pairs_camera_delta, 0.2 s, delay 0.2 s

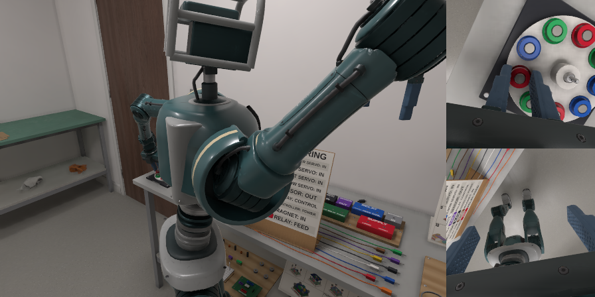R 353 -91 612, 1 93 37, 21 36 -91, 110. L -348 111 1490, 13 77 62, 92 13 -36, 24. Base. Camera 701, 0 -93 -37

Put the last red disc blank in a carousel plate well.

R: position x=+0 y=+0 z=+0 | L: position x=+1 y=+5 z=+2 grip=-24 | base forward=+0 left=+0 turn_left=+0.0
